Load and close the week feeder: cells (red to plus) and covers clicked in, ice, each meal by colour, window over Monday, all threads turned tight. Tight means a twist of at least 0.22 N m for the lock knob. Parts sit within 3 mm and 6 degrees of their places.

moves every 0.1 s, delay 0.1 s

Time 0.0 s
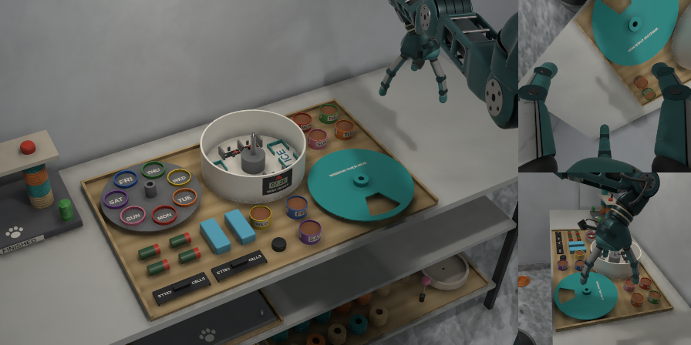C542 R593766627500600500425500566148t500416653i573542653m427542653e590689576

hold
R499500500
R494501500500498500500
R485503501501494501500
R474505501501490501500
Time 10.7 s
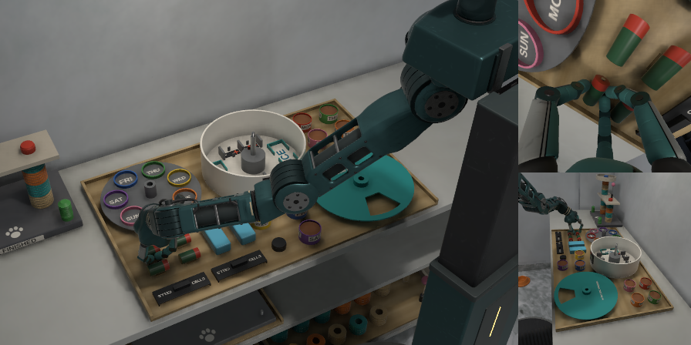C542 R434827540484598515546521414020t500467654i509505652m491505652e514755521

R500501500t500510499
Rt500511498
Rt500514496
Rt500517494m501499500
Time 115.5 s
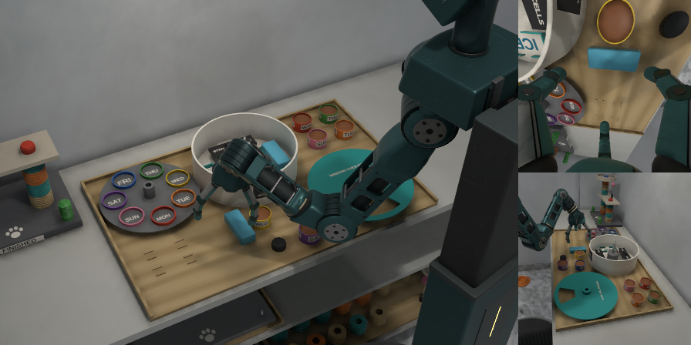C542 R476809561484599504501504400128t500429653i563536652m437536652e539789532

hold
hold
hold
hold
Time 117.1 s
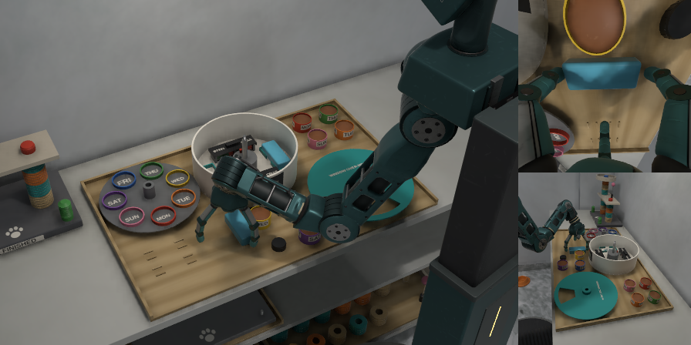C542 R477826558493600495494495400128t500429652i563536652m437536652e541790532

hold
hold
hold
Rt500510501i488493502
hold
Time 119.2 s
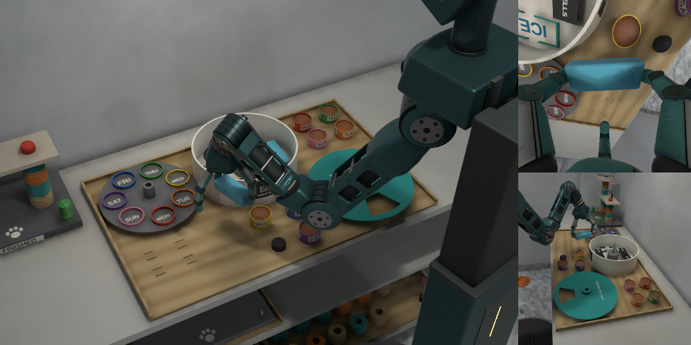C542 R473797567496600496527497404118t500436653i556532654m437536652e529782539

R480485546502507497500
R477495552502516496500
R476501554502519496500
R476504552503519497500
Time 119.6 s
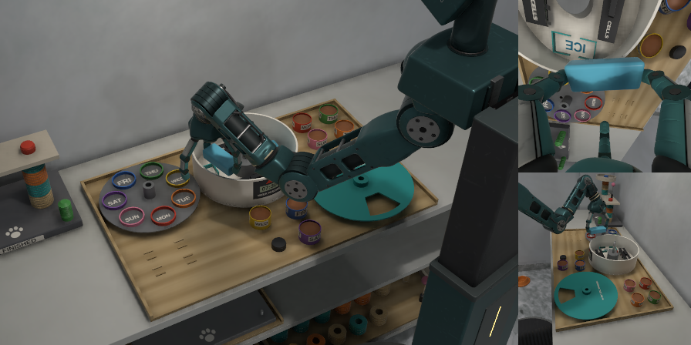C542 R465793586501600498514498401118t500436653i556532654m437536652e520773548

R481515542503516497500
R486528529502512498500
R493543515502507500500
R497551505
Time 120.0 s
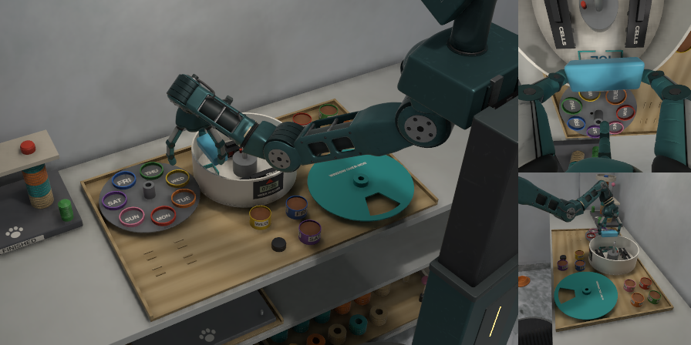C542 R458805603505600500492500400118t500436653i556532654m437536652e512759557

R499543500
R500528499
R500514499
R500507499
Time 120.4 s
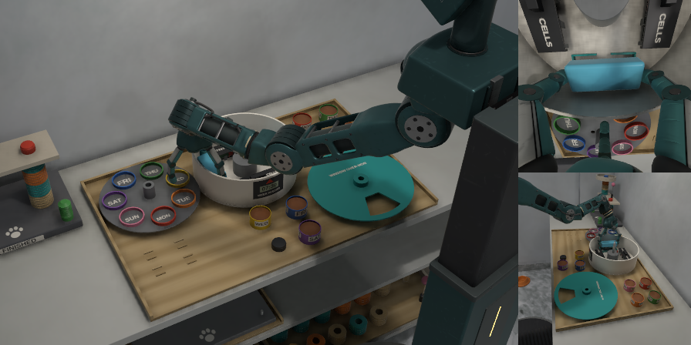C542 R458818603505600500492501400118t500436653i556532654m437536652e513761557

hold
R500501500
hold
hold
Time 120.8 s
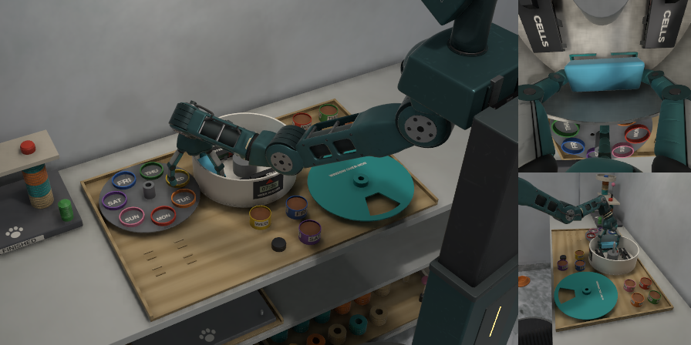C542 R458819603505600501492501400118t500436653i556532654m437536652e513761556

hold
R501503500500501500500
R501507500501502500500
R500507500
R499504500500500501500
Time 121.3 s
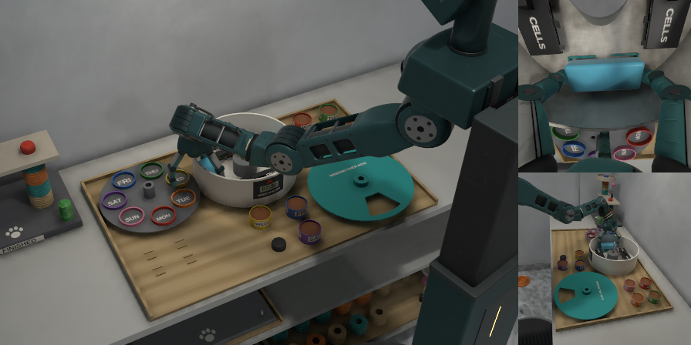C542 R458821603505600501490502401118t500436653i556532654m437536652e513761556

R500503500498500504500
R502503501496500506500
R503504502496500508500
R503503502496500508500
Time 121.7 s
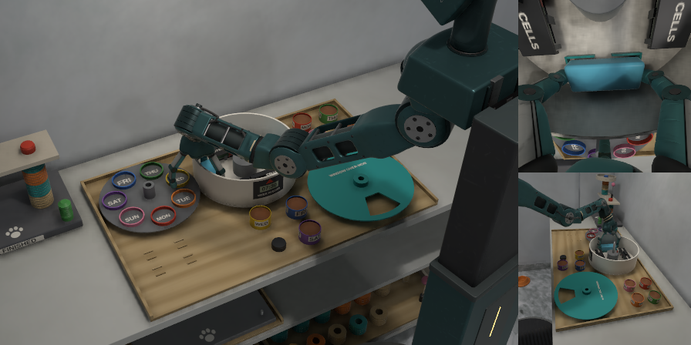C542 R458823603498600498490498401118t500436653i556532654m437536652e515764557

hold
R501501500499500501500
hold
hold
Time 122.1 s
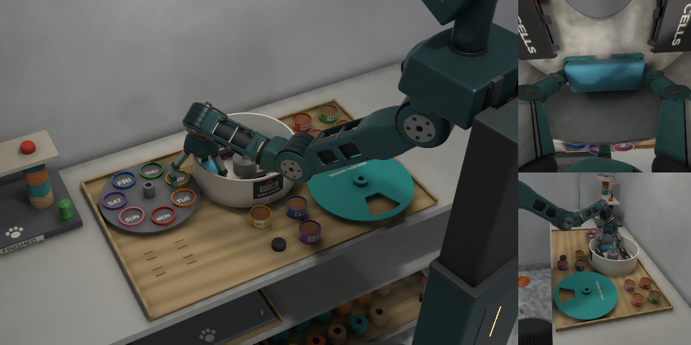C542 R458823604492600495490494401118t500436653i556532654m437536652e519767557

Rt500495500i506503500
Rt500494500i507504499
R501501500i508505499
Rt500495500i507504499
Rt500496500i502501500
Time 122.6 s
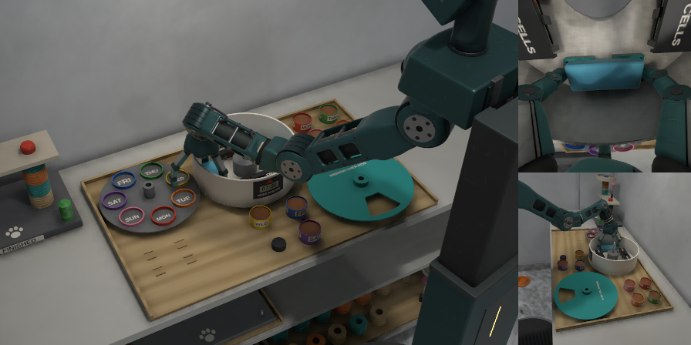C542 R459823604492600495491494401126t500430653i562536653m437536652e519768557

Ri499499500
Rt500499500
Rt500501500
hold
R499500500
hold
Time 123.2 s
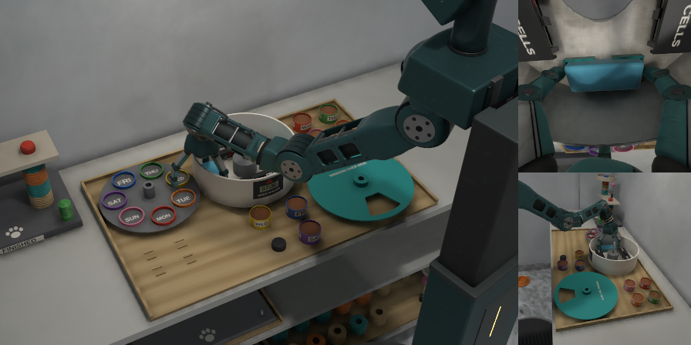C542 R459824604492600495490494401129t500427653i563536653m437536652e519768557

hold
R500492500t500502500i499499500m503498501
R500481500t500508500i494497500m508495501
R499465499t500511499i491495499m511494500
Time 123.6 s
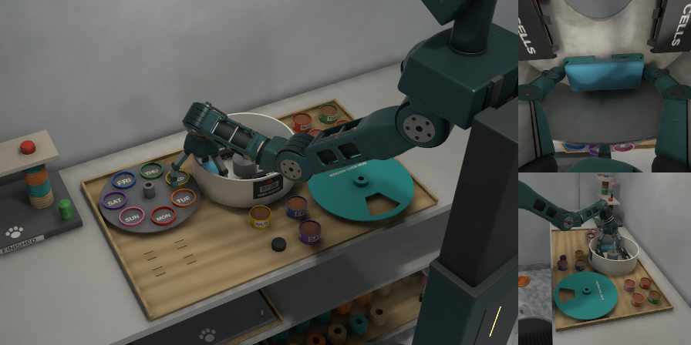C542 R458822604492600495490494401128t500428653i563536653m438536652e519767557

R498452499500499500500t500509500i491495500m510494500
R492448496501495501500t500506500i491495500m510495500
R485453493502492501500t500504500i490494500m510494500
R475469489503487502500t500505500i490494500m510494500
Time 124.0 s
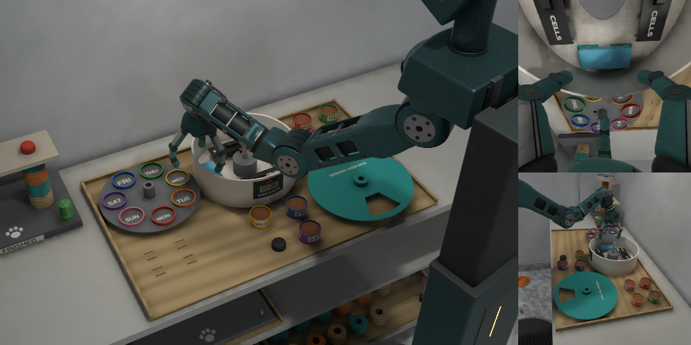C542 R456801602491599496495495400101t500440653i552530653m451528653e515762558

R467489485505482503500t500507500i490494500m510494500
R462509482506479503500t500508500i490494500m510494500
R459522481506478503500t500508500i490494500m511494500
R460530482506479503500t500509500i489494500m511494500
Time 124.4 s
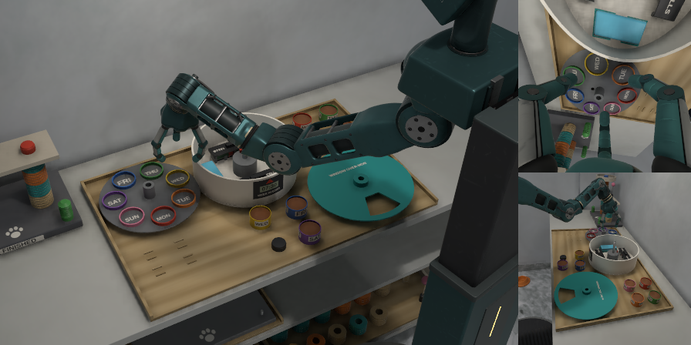C542 R443798597489599500518502402080t500447652i541524653m462522653e511760554

R465531484506482504500t500512500i489494500m506497500
R475524488504487503500t500512500i495497500m505497500
R485516493503492502500t500512500i495497500m503498500
R492509498502496502500t500501500i497498499m503498499
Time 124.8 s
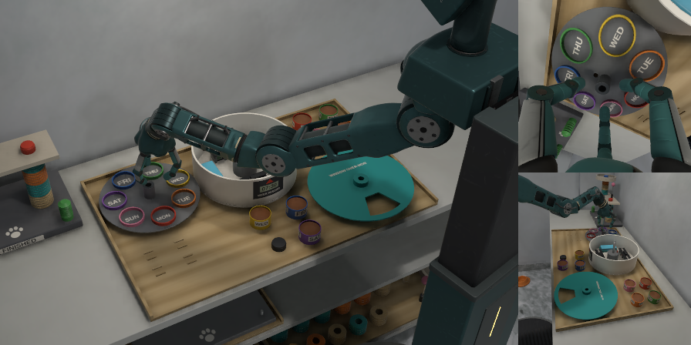C542 R428810590485599504545511411054t500462653i529517653m472516653e507755550

R498506499t500507498i487493496m512493496
R500503500t500504500i499499500m501500500
Rt500506499i495497499m505497499
Rt500512497i489493495m511494495
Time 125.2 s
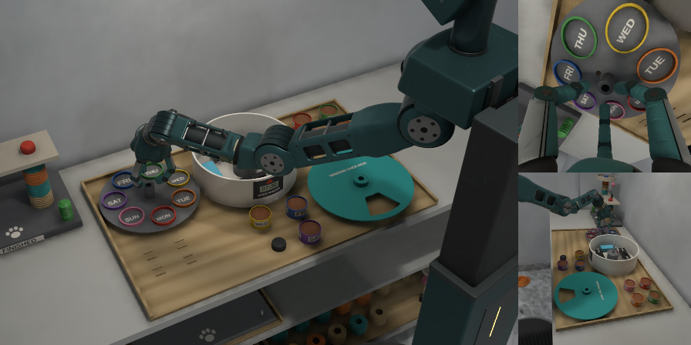C542 R426812590483598505547512412038t500468652i521512651m479512651e507756550

Rt500501501i503502501m496502501
hold
hold
Rt500499500i504502501m497502501
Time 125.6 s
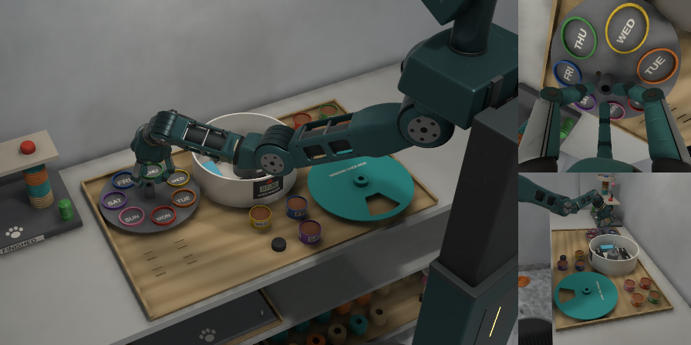C542 R426812590483598505546512412036t500472652i522513651m478513651e507756550

hold
hold
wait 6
R500507500t500504500i496498500m504498500
R500515500
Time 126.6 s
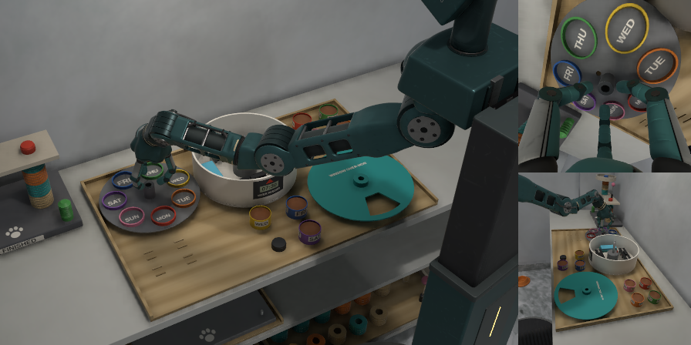C542 R427813590483598505546512412041t500472652i525514652m475514652e507756550

R499516501t500504500i496498500m504498500
R499513501t500504500i496498500m504498500
R500509500t500504500i496498500m504498500
R500505500t500504500i496498500m504498500
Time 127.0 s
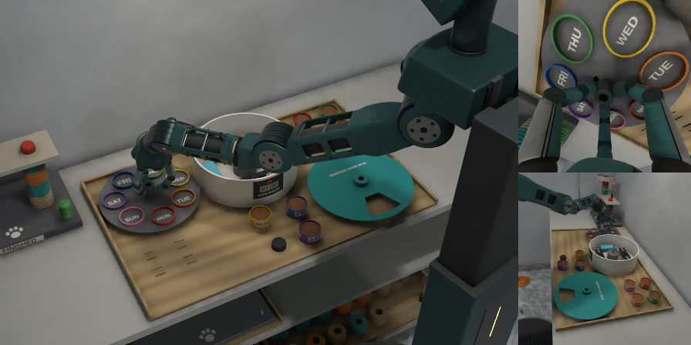C542 R426819590483598505546512412030t500477652i520512652m480511652e506754550

Rt500499500i496498500m504498500
Ri496498500m499500500
Rt500506498i494496497m506496497
Rt500517493i482489489m519489489
R500501500t500520491i477487485m524486486
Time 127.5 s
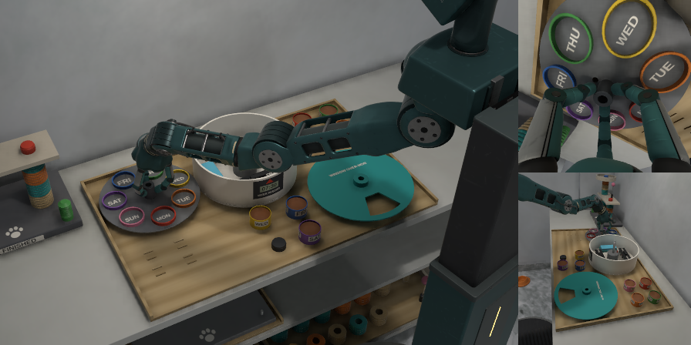C542 R426820590483598505546512412027t500477652i517510653m481511652e506754550

hold
Ri479488487m523487486
hold
R500499500
R499497499
R498494499
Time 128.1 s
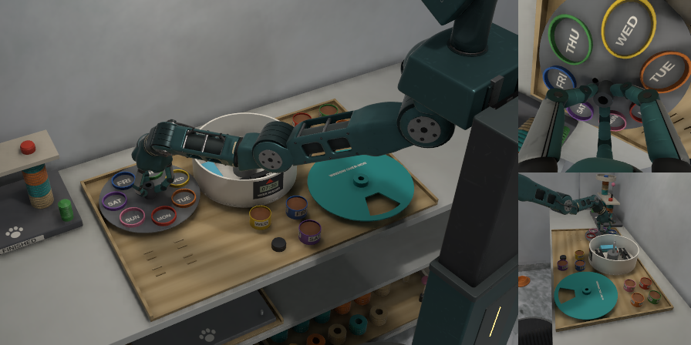C542 R426820590483598505546512412023t500480652i516509651m482510652e506754550

R496488499t500519491i477487486m525486485
R495482498t500521489i474486483m528485482
R497479498t500524487i472484480m530483479
R500477499t500525486i471484479m532482477
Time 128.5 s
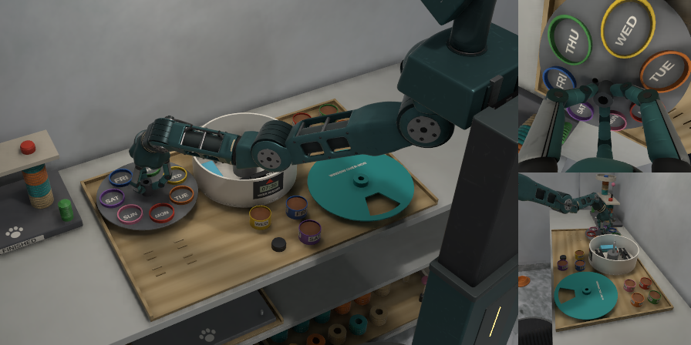C542 R425815589483598505546512412023t500480652i516509651m482510652e505753550

R501467501i471484479m532482477
R501456501i471484479m532483477
R502456501
R506465503
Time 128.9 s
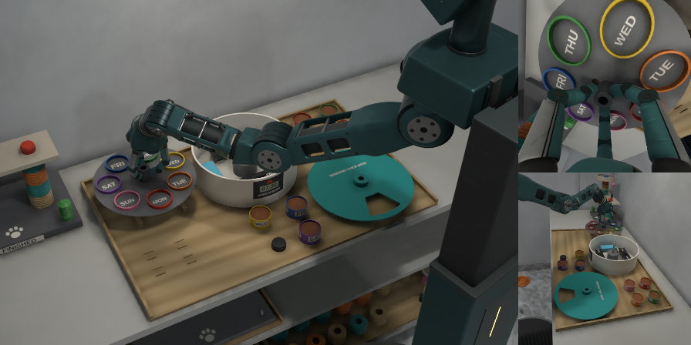C542 R425799589483598505546513412022t500480651i516509651m482510652e505753550

R517477509
R530486515i471485479m532483477
R544489520i471485479m532483477
R552487524499501500500i471485479m532483477
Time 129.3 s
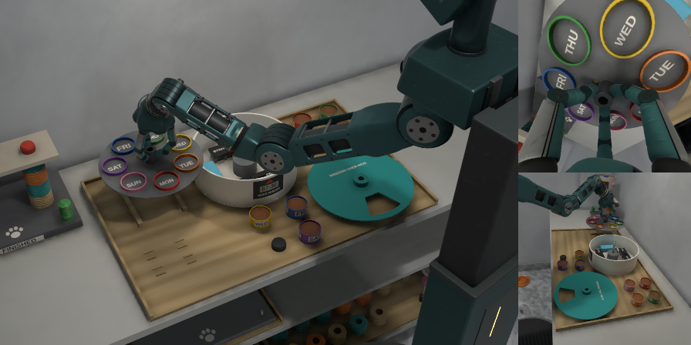C542 R432791593483598505546513412022t500480651i516509651m482510652e508757552

R555487525i471485479m532483477
R554488525i471485479m532483477
R554491525i471485480m532483477
R554495526500501499500i471485480m532483477
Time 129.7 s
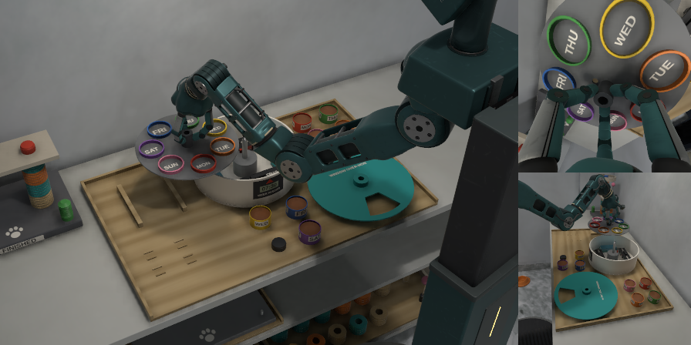C542 R458785604483598505546512412022t500480651i516509651m482510652e523770559

R555498526i470486480m533483477
R553498525i470486480m533483477
R544499521i470486480m533483477
R531501515i470486480m533483477
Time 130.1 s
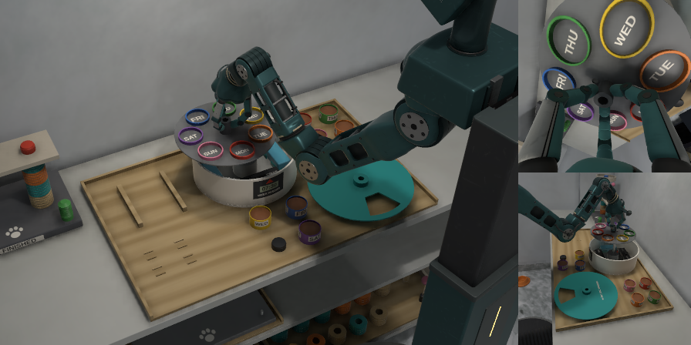C542 R481785615483598505545512411022t500480651i516509651m482510652e535776565

R517507507i470486480m533483477
R506511502i470486480m533483477
R501509500i470486480m533484477
R500505500i470486480m533484477
